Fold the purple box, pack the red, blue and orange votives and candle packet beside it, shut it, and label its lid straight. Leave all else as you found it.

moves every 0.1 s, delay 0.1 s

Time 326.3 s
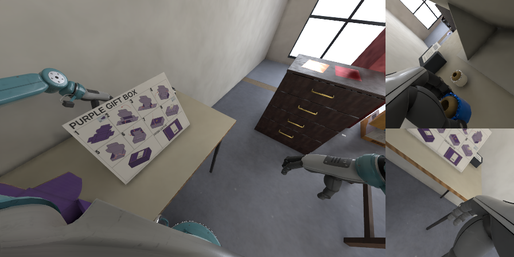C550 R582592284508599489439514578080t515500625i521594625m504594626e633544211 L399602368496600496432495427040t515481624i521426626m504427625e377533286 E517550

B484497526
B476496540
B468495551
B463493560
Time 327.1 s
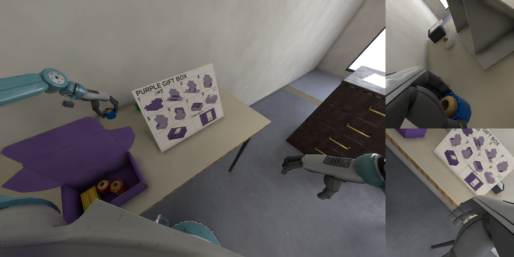C550 R582592284508599489439514578080t515500625i521594625m504594626e633544211 L399602368496600496432495427040t515481624i521426626m504427625e377533286 E517550

B459492568
B463493561
B468494552
B475496541
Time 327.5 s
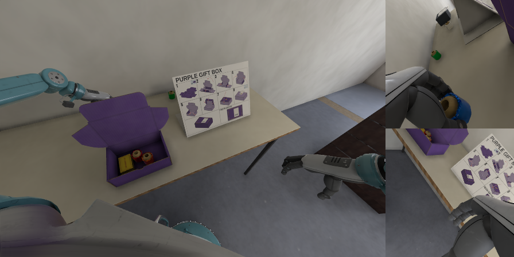C549 R582592284508599489439514578080t515500625i521594625m504594626e633544212 L399602368496600496432495427040t515481624i521426626m504427625e377533287 E517550

B483497528
B491498515
hold
hold
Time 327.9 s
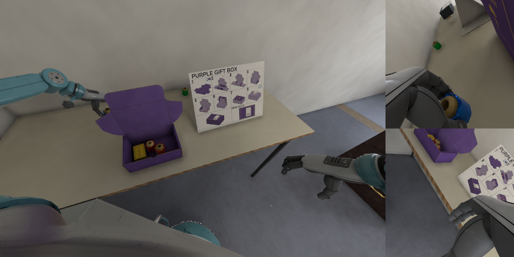C549 R582592284508599489439514578080t515500625i521594625m504594626e633544212 L399602368496600496432495427040t515481624i521426626m504427625e377533287 E517550

hold
hold
hold
hold
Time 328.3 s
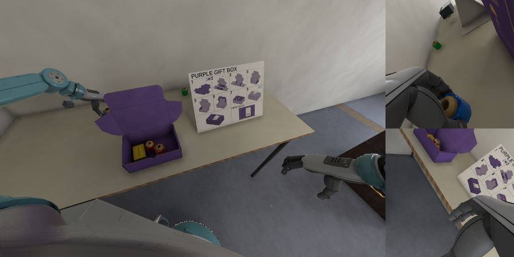C550 R582592284508599489439514578080t515500625i521594625m504594626e633544211 L399602368496600496432495427040t515481624i521426626m504427625e377533286 E517550

Lt500489498
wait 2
L507478503500493500500
L515455506500486500500
L521444506500483500500
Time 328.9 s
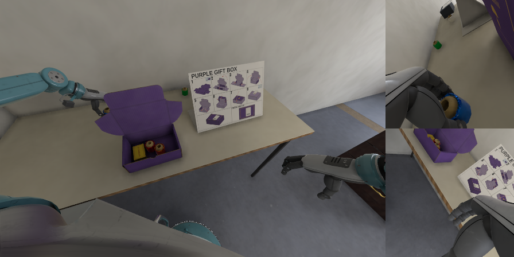C550 R582592284508599489439514578080t515500625i521594625m504594626e633544211 L400599369496600496434494425040t515481624i521426626m504427625e376533286 E517550

L524446502500482500500
L527449498500482500500
L530451494500483500500
L533453491500484500500
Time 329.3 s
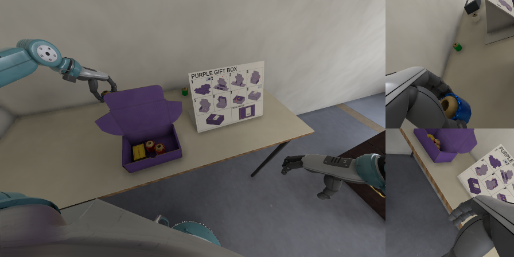C550 R582592284508599489439514578080t515500625i521594625m504594626e633544211 L411574369497600495458495410040t515481624i521426626m504427625e376529284 E517550

L536456488500484499500
L539460484499484499500
L541464481499484500500e510484514
L543469478500484500500e512482515
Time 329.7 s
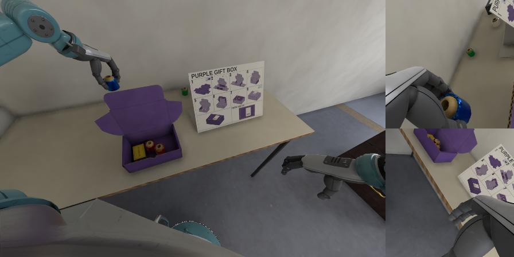C550 R582592284508599489439514578080t515500625i521594625m504594626e633544211 L426556364499600495479495402040t515481624i521426626m504427625e378525289 E517550

L545474475500485499500
L547482473499485499500
L549489472499485500500
L548501470499485500500
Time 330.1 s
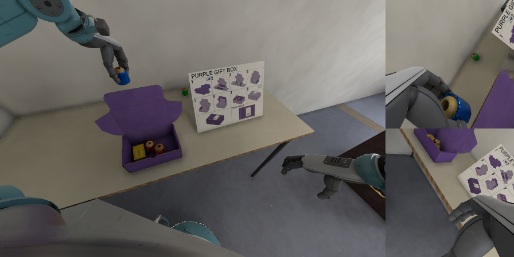C550 R582592284508599489439514578080t515500625i521594625m504594626e633544211 L446546353500600495501495400040t515481624i521426626m504427625e386517297 E517550

L547512471500486499500e530483525
L542526475500486499500e530487524
L536537479499486500500e533493525
L527547485499487500500
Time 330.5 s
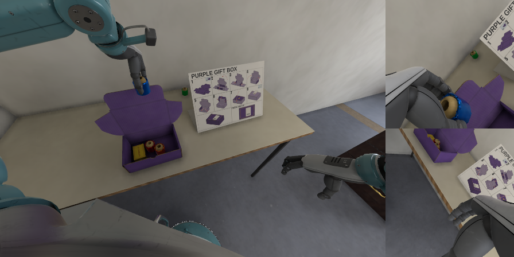C549 R582592284508599489439514578080t515500625i521594625m504594626e633544211 L464553342501600495522495403040t515481624i521426626m504427625e399511308 E517550

L520552491500487499500
L513555495500487499500
L508557499500487499500
L504558502500488499500e518524513
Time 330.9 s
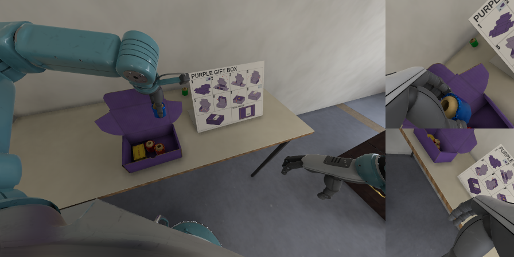C549 R582592284508599489439514578080t515500625i521594625m504594626e633544211 L472575338502600495540495408040t515481624i521426626m504427625e409519317 E517550

L501558505500488500500e516525511
L498557507500488500500e515527509
L496556508500489500500e510530506
L496551506500493500500e509527504
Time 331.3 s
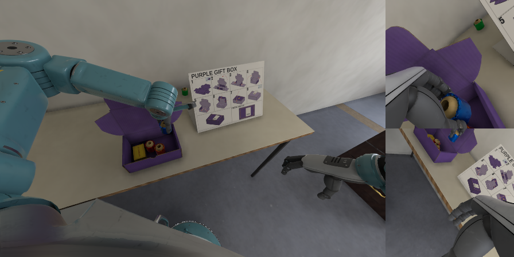C549 R582592284508599489439514578080t515500625i521594625m504594626e633544211 L472596340502600495553495416040t515481624i521426626m504427625e415527320 E517550

L498545503500497500500e507524502
L500540501e507522501
L500536500e507518501
L500527500
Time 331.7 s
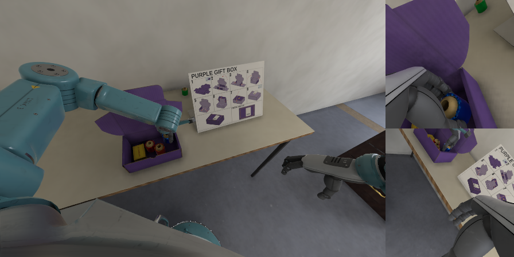C549 R582592284508599489439514578080t515500625i521594625m504594626e633544211 L471618342503600495559494419040t515481624i521426626m504427625e419540321 E517550

L500517500
L500508500
hold
hold
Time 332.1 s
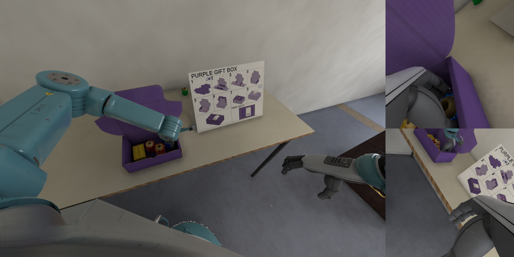C549 R582591284508599489439514578080t515500625i521594625m504594626e633544211 L471625342503600495559495419040t515482624i521427626m504427625e420542321 E517550

Lt501492499i500505499m501503499
Lt500497500i500502500m500501500
Lt500501500i500499500m500499500
Lt500501500i500498500
Lt500502500i500498500m500498500
Lt500502500i500497500m500497500
Lt500505500i500495500m500494500
Lt500503500
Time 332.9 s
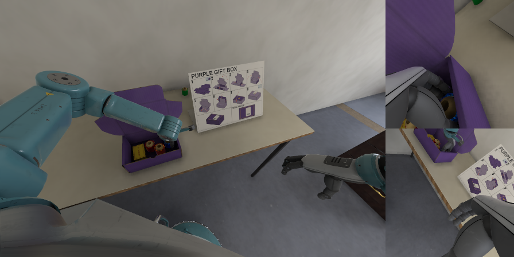C549 R582592284508599489439514578080t515500625i521594625m504594626e633544211 L471625342503600495559495419046t515485624i521423626m504424625e420542321 E517550

Lt500501500
hold
L500498500
L500487500
